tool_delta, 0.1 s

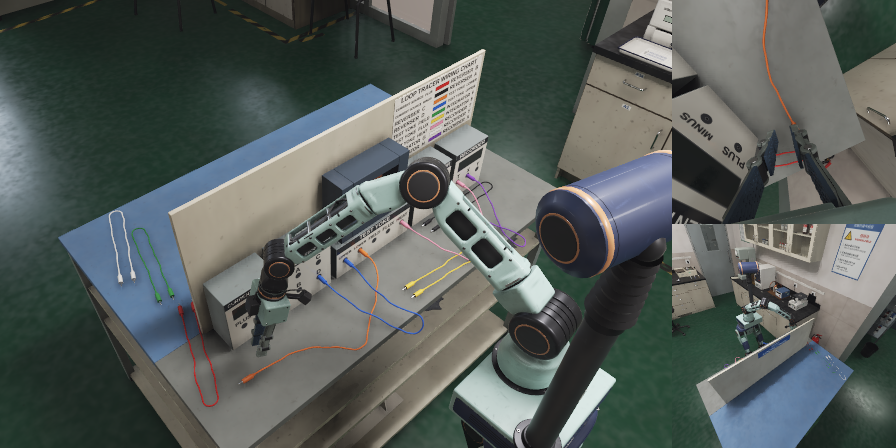R -184 1180 785, -22 97 -11, 43 -1 -90, 24. Base. Camera 2096, 0 70 71, 100 0 0

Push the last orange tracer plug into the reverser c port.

R472514513496498482500
